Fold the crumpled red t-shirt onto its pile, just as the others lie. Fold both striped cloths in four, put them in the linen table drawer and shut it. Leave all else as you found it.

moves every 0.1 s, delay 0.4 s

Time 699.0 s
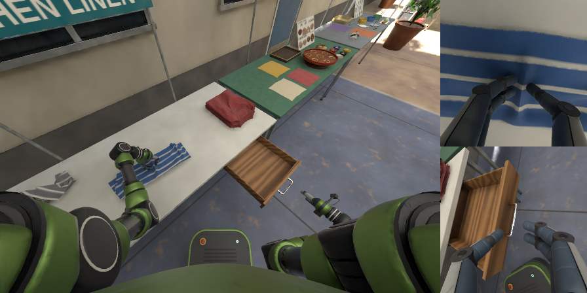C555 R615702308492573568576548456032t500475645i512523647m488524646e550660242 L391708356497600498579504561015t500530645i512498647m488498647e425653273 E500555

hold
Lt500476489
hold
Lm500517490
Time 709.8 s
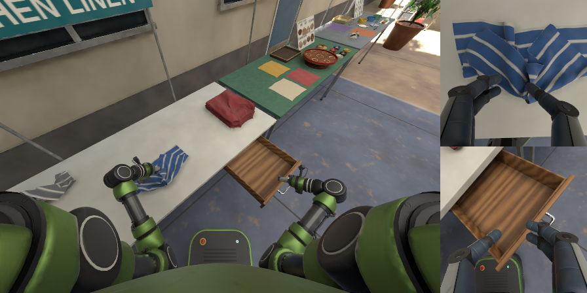C555 R585687328489583555599514499040t500471645i512528647m488528647e548659237 L405685330480595525580501560040t500529646i512472646m488472646e448659237 E500555

R446494541496482490500 L450496489499504503500
R446494541496482490500 L450496488499504503500
R445494541496482490500 L449496489499504503500
R446494540496483490500 L450496489500504503500
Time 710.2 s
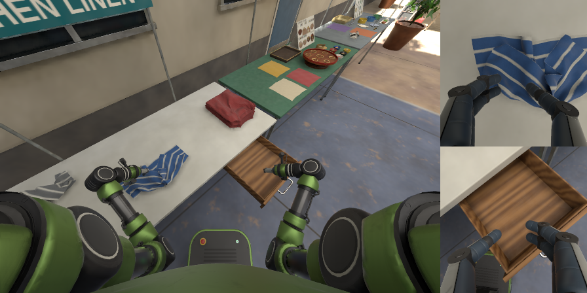C556 R568685341489587548598502518040t500471645i512528647m488528647e554660242 L389684327478594526583504556040t500529646i512472646m488472646e444660243 E500555

R450494538496484491500 L453496490500504503500
R456495533497486492500 L459496490500503503500
R466495525498489494500 L469496492500502503500
R476496518499492496500 L478497494500502502500
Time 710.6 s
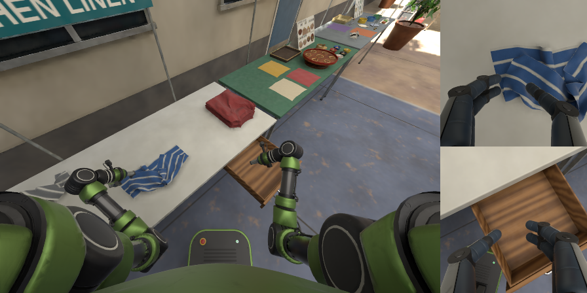C556 R551684354491590542593492536040t500471645i512528647m488528647e557659255 L373683324477594527585506552040t500529646i512472646m488472646e437659249 E500555

R486497510499495498500 L488498496
L494498498
hold
hold
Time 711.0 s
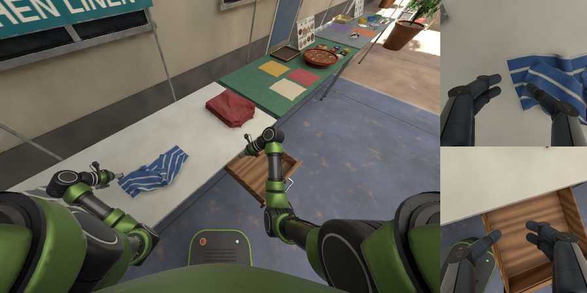C556 R538682364493592538585486550040t500471645i512528647m488528647e556656269 L361682321475593528587509549040t500529646i512472646m488472646e429658253 E500555

hold
hold
hold
R502500499
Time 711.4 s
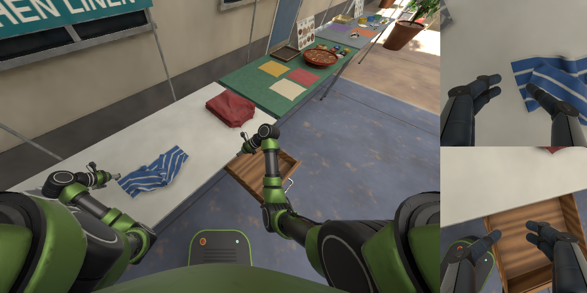C556 R535682367493593537584485553040t500471645i512528647m488528647e554655273 L358682321475593528587509548040t500529646i512472646m488472646e426657254 E500555

R503500499
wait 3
L501499499
L502499500
L503499501 B501500502
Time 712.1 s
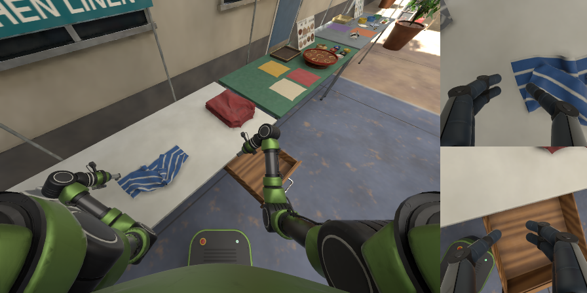C556 R536682367493593537584485553040t500471645i512528647m488528647e555655273 L358682321475593528587509548040t500529646i512472646m488472646e426657254 E500555

L505499502500501500500 B501501504
L506499503 B502501506
L508499504500502500500 B503502507
L509499505500502500500 B503502508
L511500507500503500500 B503502510
L513499508500503500500 B504502512
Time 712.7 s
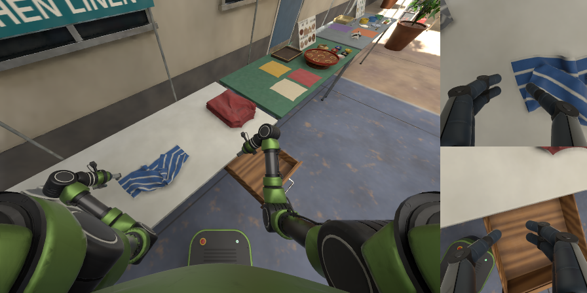C556 R536682367493593537584485553040t500471645i512528647m488528647e555655273 L359682321475593528587509548040t500529646i512472646m488472646e427657254 E500555

L515499508500503500500 B505503513
L517499510500503500500 B505503514
L518500511500504500500 B505503515
L520499511500504500500 B505503517
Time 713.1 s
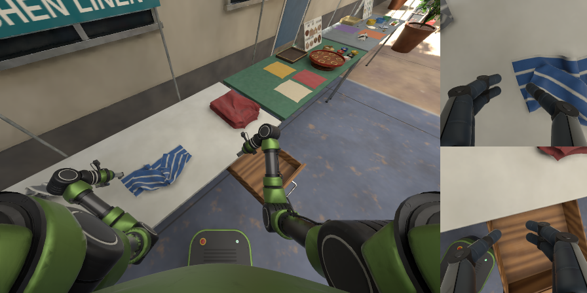C556 R536682367493593537584485553040t500471645i512528647m488528647e555655273 L362682323476593528588509546040t500529646i512472646m488472646e428657254 E500555

L522499511500505500500 B506504518
L524499512500505500500 B507504519
L525499513500505500500 B507504520
L526499514501506500500 B507504521
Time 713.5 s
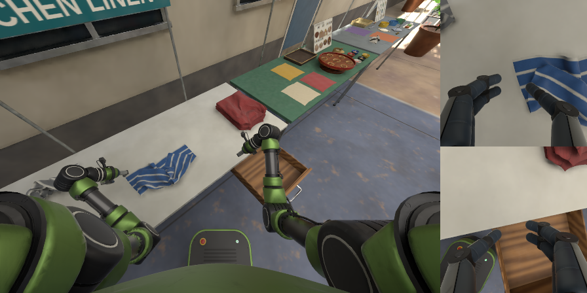C556 R536682367493593537584485553040t500471645i512528647m488528647e555655273 L367682326476593529590510542040t500529646i512472646m488472646e429658254 E500555

L527499513501506500500 B507505521
L529499513501506500500 B508505522
R500499499 L530500513500506500500 B508505523
L531500513500506500500 B508505524
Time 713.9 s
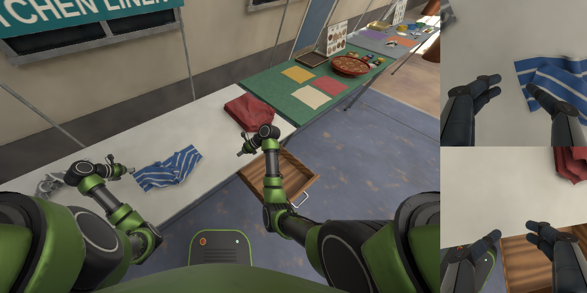C556 R536682366493593536584485553040t500471645i512528647m488528647e555655272 L375682331478593530592510538040t500529646i512472646m488472646e432658254 E500555

L532499513500507500500 B508505524
L532499512500507500500 B509505525
L533499512500507500500 B509505525
L534500512500507499500 B508505525
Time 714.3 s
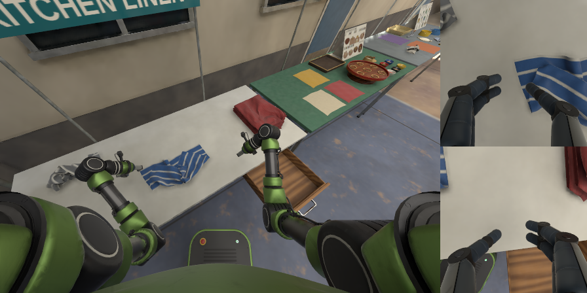C556 R536682367493593537584485553040t500471645i512528647m488528647e555655272 L384682335480593532594510532040t500529646i512472646m488472646e434658254 E500555

L534499511500507499500 B508505525
L534499510501507499500 B509505525
L534499509501507500500 B509505525
L535500509500506500500 B508505525
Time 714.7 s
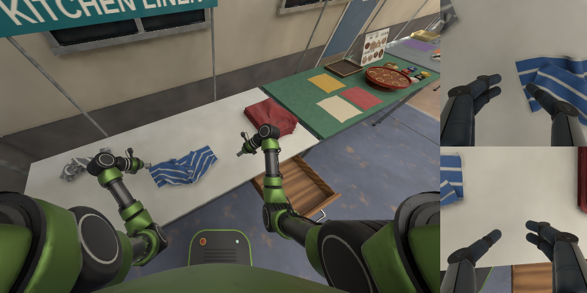C556 R536682367493593537584485553040t500471645i512528647m488528647e555655272 L394682339482593533596510524040t500529646i512472646m488472646e437659253 E500555

L534499509500506500500 B508505524
L534499507500506500500 B508505524
L533499507500506499500 B508505523
L532499506500507499500 B508505523
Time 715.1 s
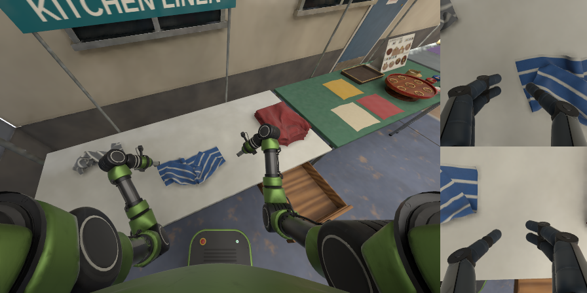C556 R536682367493593537584485553040t500471645i512528647m488528647e555655272 L404682343485593534598510517040t500529646i512472646m488472646e439659252 E500555

L531499506501506499500 B508505522
L531499505501506500500 B507505521
L530500504500506500500 B507504520
L528499503500506500500 B507504519
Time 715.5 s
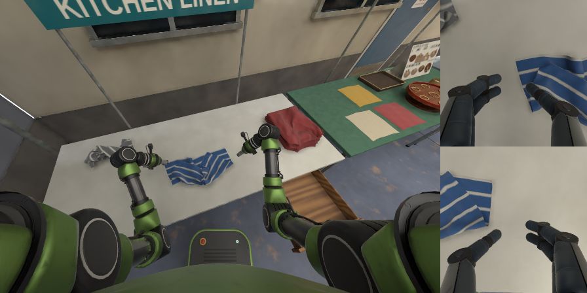C556 R536682367493593537584485553040t500471645i512528647m488528647e555655272 L415682346487593535599510511040t500529646i512472646m488472646e440659252 E500555

L527499502500505500500 B506504519
L525499502500505500500 B506504517
L523499502500504500500 B506503516
L522499502500504499500 B505503515
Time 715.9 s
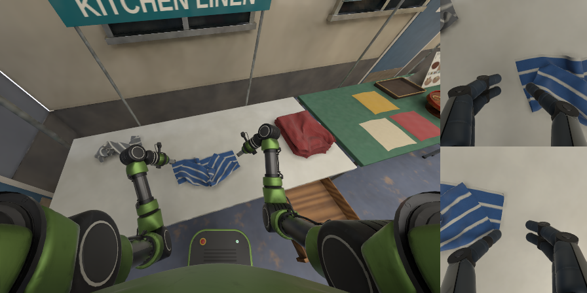C556 R536682367493593537584485553040t500471645i512528647m488528647e555655272 L425682347489593536599510504040t500529646i512472646m488472646e442659251 E500555

L520500501500504499500 B504503514
L518499500 B504502512
L516499500501503500500 B504502510
L514499500501503500500 B503502509
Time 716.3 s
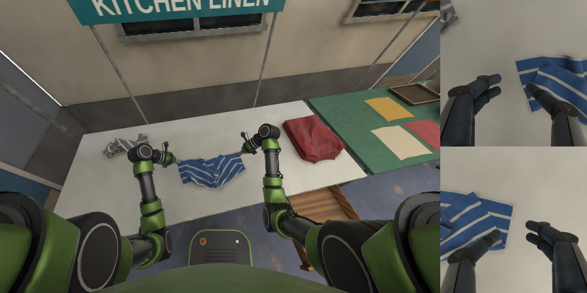C556 R536682367493593537584485553040t500471645i512528647m488528647e555655273 L433682348491593536599510499040t500529646i512472646m488472646e442659251 E500555

L513500500 B503502508
L510500499500502500500 B502501506
L508499499 B502501504
L505499499500501500500 B501500503
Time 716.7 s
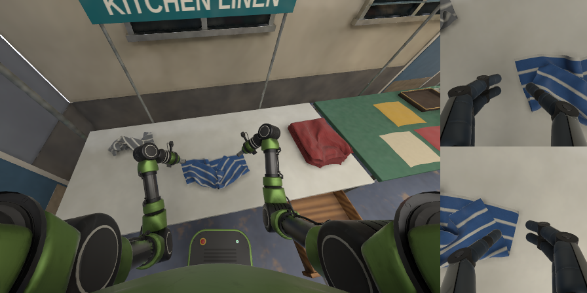C556 R535682367493593537584485553040t500471645i512528647m488528647e555655273 L438682349492593537599510496040t500529646i512472646m488472646e442659251 E500555

hold
L502499500
hold
hold
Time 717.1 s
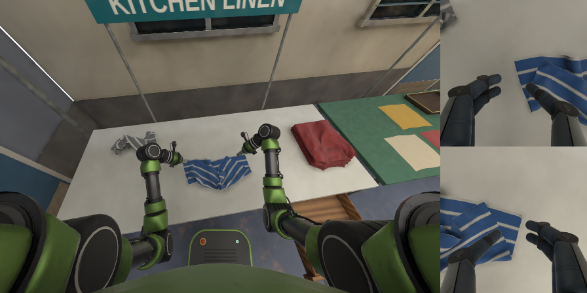C556 R536682367493593537584485553040t500471645i512528647m488528647e554655273 L441682349493593537599510494040t500529646i512472646m488472646e443659250 E500555

L500500499
hold
hold
R500502500499501500500 L501501501499499500500
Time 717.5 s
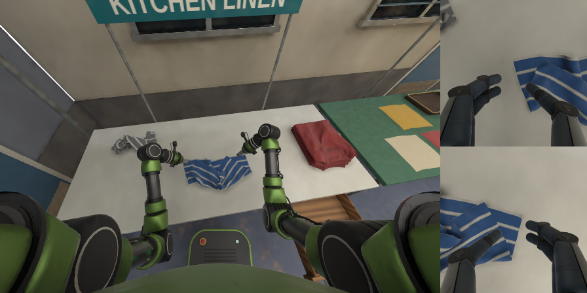C556 R535682367493593537584485553040t500471645i512528647m488528647e554655273 L442682349493593537599510493040t500529646i512472646m488472646e443659251 E500555

R499505501497503500500 L502504503497498499500
R497510503495506500500 L505510508495496499500
R496514504492509499500 L506515512492495498500
R495520506490512499500 L509520516490493498500
R494524507488515499500 L510524518488492498500
R494526508487516499500 L511527520487491497500
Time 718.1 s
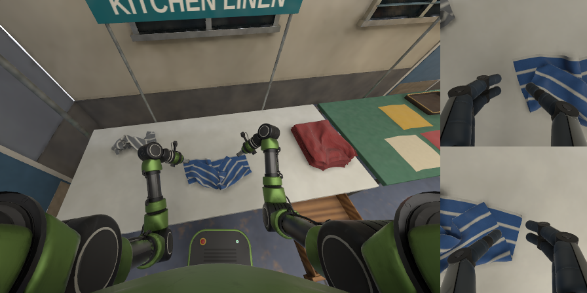C556 R535683367494593535585486552040t500471645i512528647m488528647e554654274 L442683350493593535599509494040t500529646i512472646m488472646e443659251 E500555

R493527508486516499500 L511528520486490497500
R494527508486516499500 L511528520486490497500
R494527508487516499500 L511527519487491497500
R495525507488514499500 L510526517488492497500
